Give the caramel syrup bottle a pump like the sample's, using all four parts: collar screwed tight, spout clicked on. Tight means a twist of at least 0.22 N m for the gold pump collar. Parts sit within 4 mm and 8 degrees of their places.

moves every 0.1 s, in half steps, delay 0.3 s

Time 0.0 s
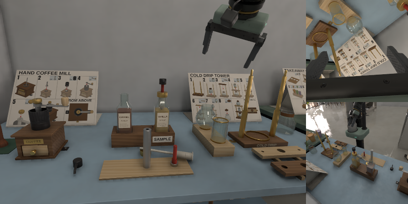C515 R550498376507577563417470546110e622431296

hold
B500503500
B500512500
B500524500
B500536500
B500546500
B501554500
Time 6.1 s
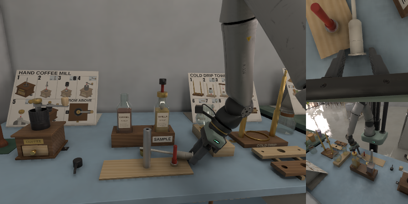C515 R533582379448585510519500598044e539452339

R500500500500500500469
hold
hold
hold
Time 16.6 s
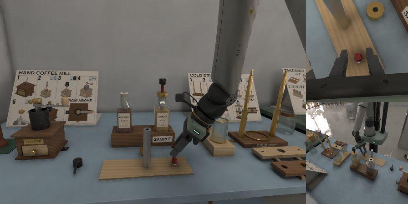C515 R516571371448585512522500597034e537442321

R500500500
hold
R500500500
hold
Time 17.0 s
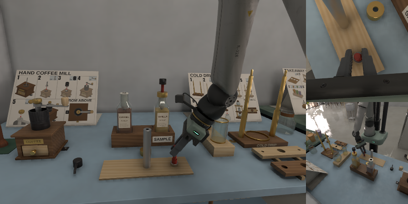C515 R516571371448585512522500597011e537442322

hold
R500476500
R495450504500504500500
R480432514501510498500
R461424525499514497500
R450422533498518499500
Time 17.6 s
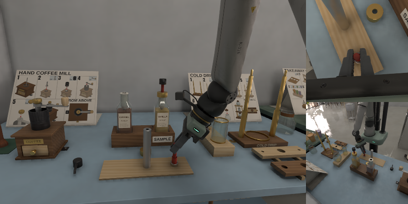C515 R516569371448585512522500597011e538441320

R444426538498520499500
R440430545500520500500
R439434550500520500500
R438438551500520500500
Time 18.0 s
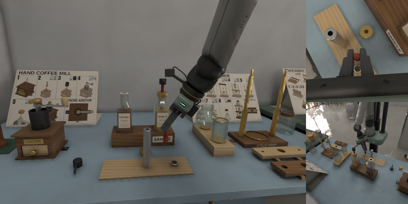C515 R507551377451585517534500594011e543435306

R439440554500520500500e472504497
R438440556502520501500e464508502
R438444556502520501500
R442446561501520503500
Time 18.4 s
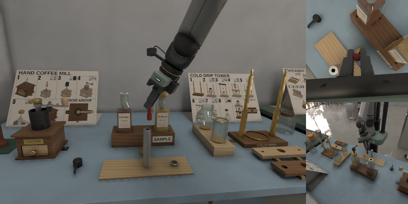C515 R493536388455586524548500588011e542434302

R441450562501518503500
R444456562502516501500
R452466555502514501500
R468484537501510503500
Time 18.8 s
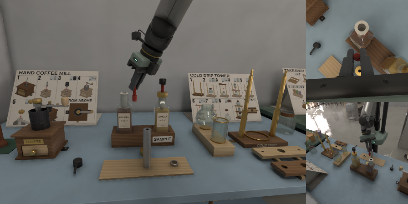C515 R480524401458585531561500580011e533437304

R483502520501506503500
R495504509
hold
hold
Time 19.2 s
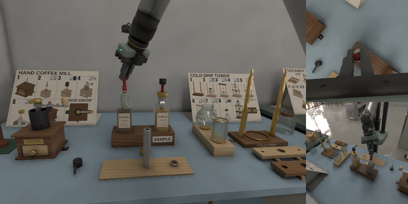C515 R470518411461585535568501574011e524441309

R500500500
hold
hold
R500506500
R501514503
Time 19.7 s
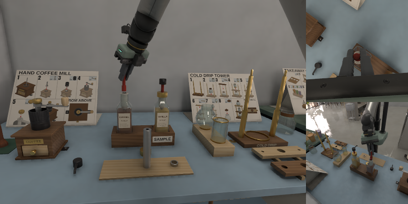C515 R470519412461585536568501573011e523442309

R501516503
R500516500
R500518500
R500522500
R500522500
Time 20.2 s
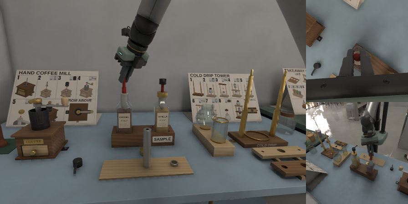C515 R470521412461585536568501573011e522442310

R500518500
R500510500
hold
R500500500
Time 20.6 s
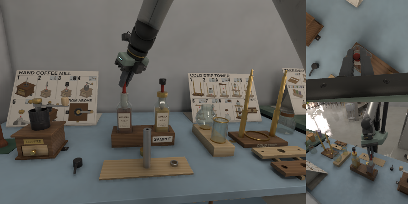C515 R470525412460585536568501573011e522443311

hold
R502500501501500498529
hold
hold
hold
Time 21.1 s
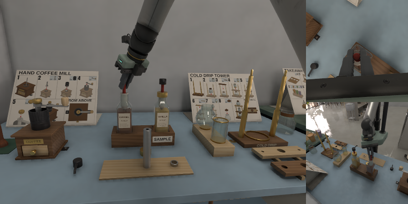C515 R470527412461585536568501573011e521443312

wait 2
R503484495
R508470491498500499500e506490483
R516482482494500494500e499494483
R520510475489498487505
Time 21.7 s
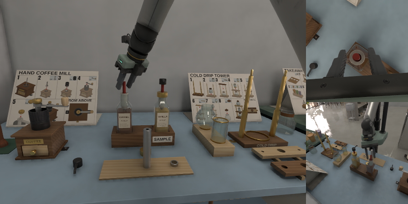C515 R470527412461585536568500573040e521443312

R529542464485496482500
R537568455484496481508
R538582453485496482500
R536584456485498482505
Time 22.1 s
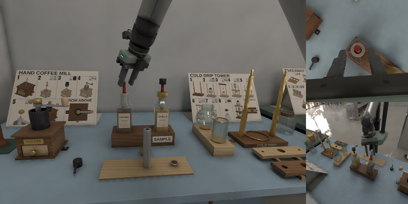C515 R474524408465588532567500574041e521442309

R537584459485498482500
R537584462487496483500e470518510
R538586465487496483500
R535588470485496482500
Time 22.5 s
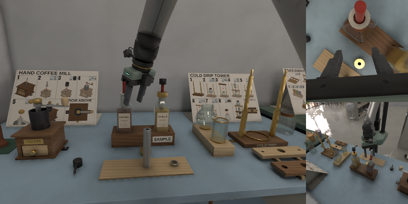C515 R482541399478595521566499575054e519443309

R530588478484498481500
R524584484484498481500
R514564492488498486500
R507540497492498493500
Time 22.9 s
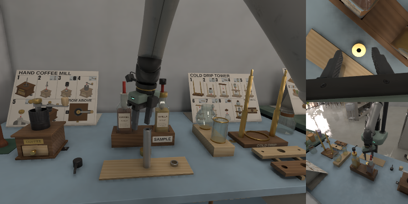C515 R490560391491599510563498578054e512449313

R501520498
hold
hold
hold
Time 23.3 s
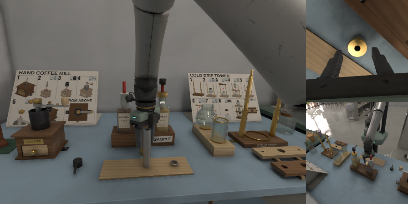C515 R494575388501600501562499579054e504457320

hold
R500516500
R500532500499500502500e488516512
R500534500
R500528500499500502500
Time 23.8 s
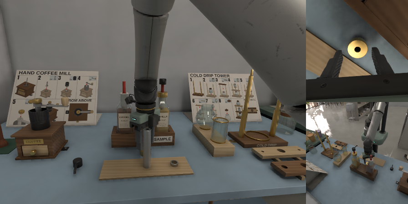C515 R494575388501600501561499579054e504457321

R500516500
R500506500
hold
R500500500500500500460
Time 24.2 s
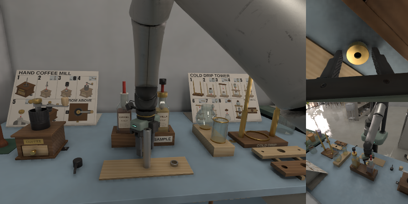C515 R494582389500600500561500579054e502461324

R500500500500500500460
R500500500500500500460
R500500500500500500490
R500500500500500500490
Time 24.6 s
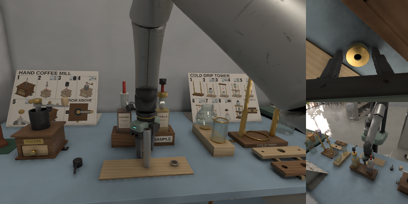C515 R494583389500600500561500579047e502461324

R500500500500500500490
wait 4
R500476500
R496448500500496500500
R487424499500488500500
R477410500500480500500
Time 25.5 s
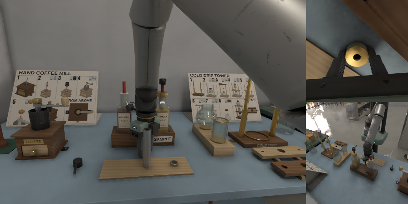C515 R494583389500600500561500579041e502461324

R468404502500474500500e519468465
R465406504500470500500e516476470
R462410505498466499500
R460410508498466499500
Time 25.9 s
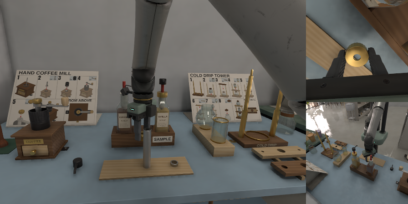C515 R490565389500600500552500585041e507454318

R459414513500466500500
R462416517500464500500
R464416525500464500500
R464418532500466500500
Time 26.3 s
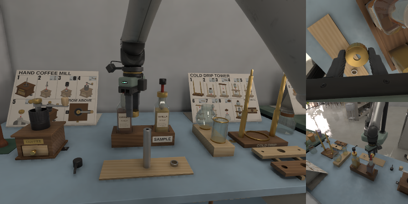C515 R481544390500600500529500596041e511449313

R470422542500466500500e490518529
R476430555500466500500
R488454565499466502500
R502478567499468502500
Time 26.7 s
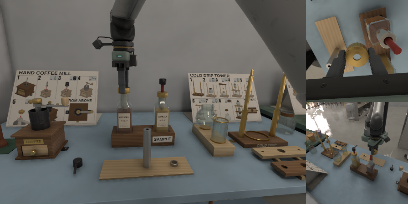C515 R474527395500600500505500600041e512449315

R505500545502476501500
R503512518502482501500
R501510503500490500500
hold
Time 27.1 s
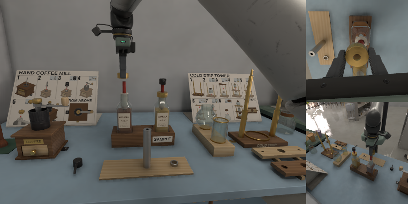C515 R471516409500600499477501597041e510456327

hold
hold
hold
hold
hold
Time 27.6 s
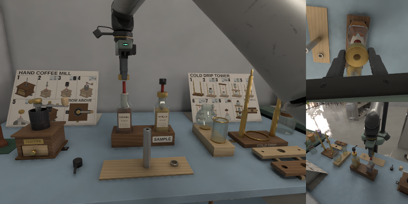C515 R471518410500600500471500596041e510458329

R502514501
R501528503
R501534503
R500532500
R501532498
R500532500
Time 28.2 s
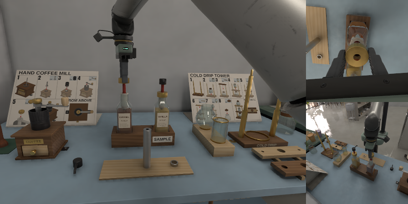C515 R472521411500600500471500596041e510458329

R500528500
R500520500
R500514500
R499512502
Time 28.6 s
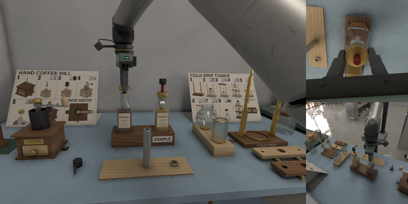C515 R472529411500600500471500596041e510459329

hold
R500502500
Re494502494
hold
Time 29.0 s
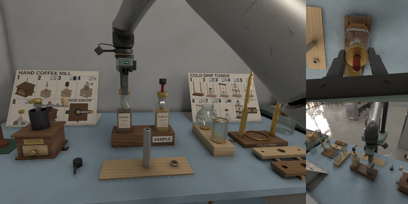C515 R472532411500600500471500596041e509459330

hold
R500504500
R500508500500508500500
R500506500500546500500
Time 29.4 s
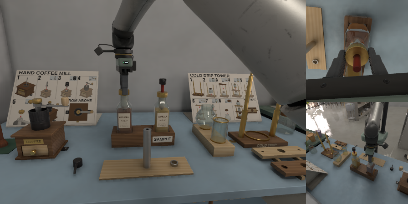C515 R471532411500600500471500596041e508460329

R500504500500586500500
R500504500500604500500
R500504500500608500500e476512490
R500504500500608500500
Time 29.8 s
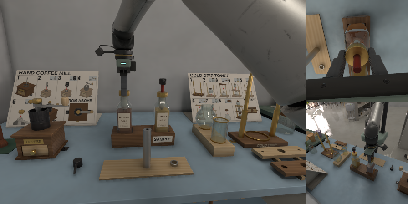C515 R472533411500600500486500599041e507460329

R500504500500610500500
R500504500498610499500e475516492
R500504500498608499500
R500504500500608500500
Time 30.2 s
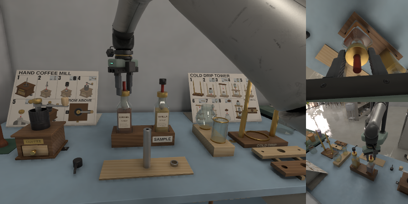C515 R472533411500600500570500572041e503462327

R500504500500608500500e477518491
R500504500500610500500
R500504500500610500500
R500504500500608500500e475522494
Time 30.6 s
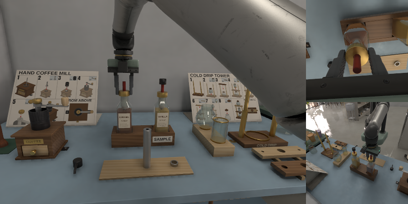C515 R472533411500600500600500497041e498465325

R500504500500608500500
R500504500500608500500
R500504500500608500500
R500504500500610500500e477524495
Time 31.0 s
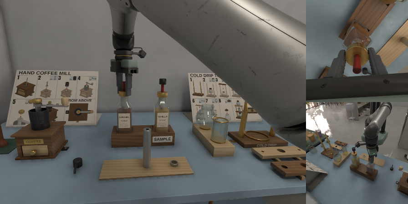C515 R472533411500600500565500424041e493469323

R500504500500610500500
R500504500500608500500
R500504500498600499510e482524499
R500504500498562499500
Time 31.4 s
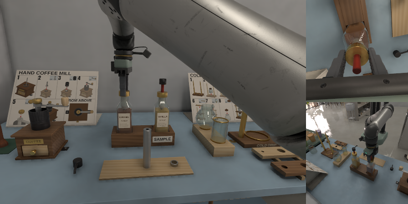C515 R472533411500600500488500401041e489473322

R500504500500522500500
hold
R499500502500492500500
R499500502500454500500
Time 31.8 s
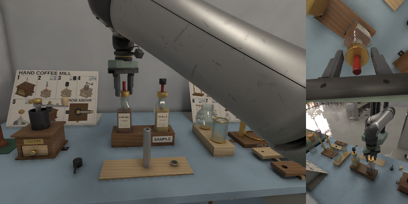C515 R472534411500600500436500423051e486477321

R500500500500414500500
R503498499500396500500e515480502
R502498501500392500500
R500500500502392501500
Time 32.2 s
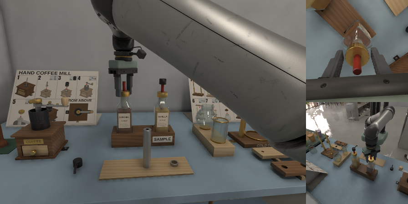C515 R471534411500600500455500411051e487477322

R500500500502392501500e518482501
R500498500500394500500
R499498502500394500500
R500498500500392500500
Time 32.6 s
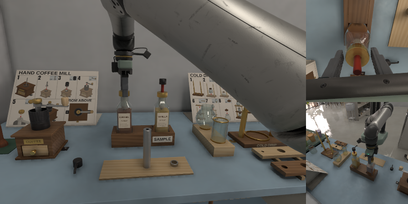C515 R472534411499600500535500406051e491471322

R498500499500392500500e516484505
R500500500500392500500
R500500500500394500500
R502500501500394500500
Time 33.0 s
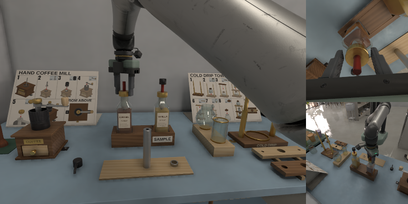C515 R472534411500600500589500454051e495467324

R500500500500392500500e517490506
R500500500500392500500
R498498499500394500500
R501498498502392501500
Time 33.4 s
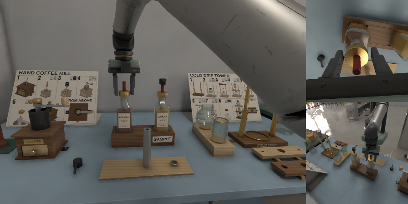C515 R472534411500600500590500544051e500464326

R500500500502392501500e519490507
R500500500500392500500
R500500500500394500500
R502498501500394500500
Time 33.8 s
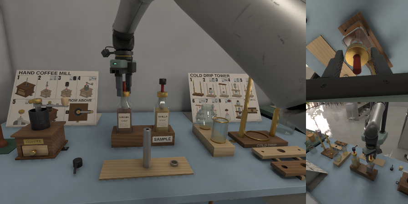C515 R472534411499600500528500596051e505461328

R500498500500394500500e518492509
R498500499500392500500
R500500500500392500500
R502500501502392501500
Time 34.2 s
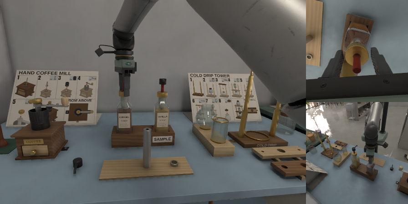C515 R472533411500600500449500586051e510459330

R500500500502400501500e515496507
R500500500500440500500
R498500499500480500500
hold
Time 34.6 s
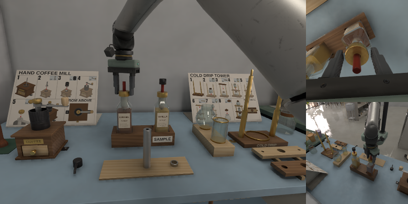C515 R472533411500600500404500529051e514458333

R500500500500500500460
R499502502500502500460
R500500500500502500460
hold
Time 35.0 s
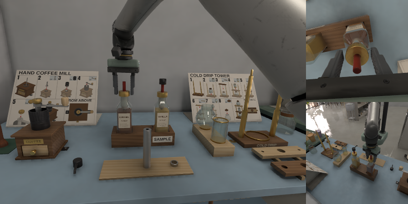C515 R472533411500600500400500502050e515458333

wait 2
R500502500500546500500
R500502500500592500500
R500502500500606500500
R500502500500608500500e477506488
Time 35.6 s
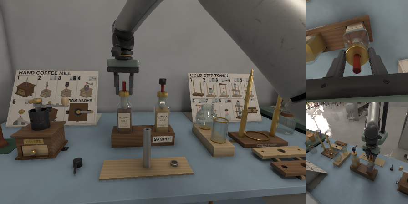C515 R472533411500600500400500503041e515458333

R500502500498608499500
R500502500500608500500
R500502500500606500500e477510488
R500502500500606500500
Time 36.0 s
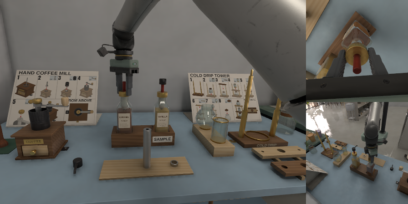C515 R472533411500600500430500571041e511459331

R500502500500608500500
R500502500499608502500
R499502502500608500500e475514492
R499502502498608499500
